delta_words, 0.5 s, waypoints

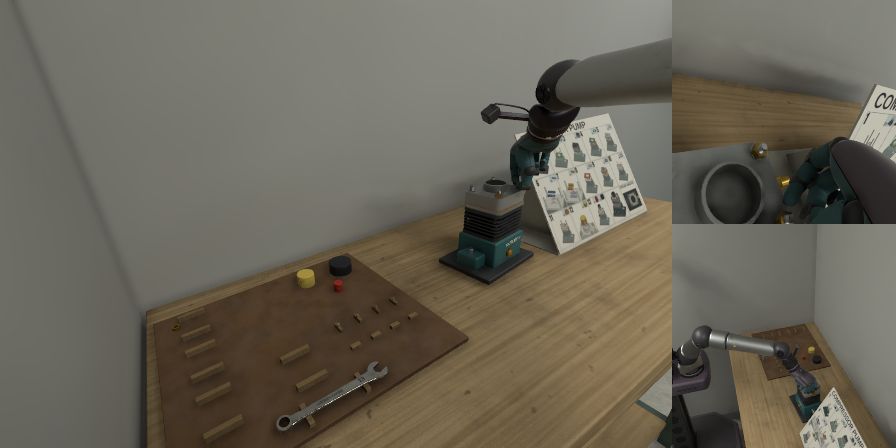R 375 245 678, 0 100 -1, 24 1 97, 8, tips 17 31 106, 18 64 108, 6 43 74, -10 40 66, -22 40 59. Base. Camera 417, -3 40 92, 100 9 0

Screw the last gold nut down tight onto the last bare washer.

R left 18 up 35 near 6 ccw 2 open 4t501498500i500502499m500500500r500500500l501499501 B500500500
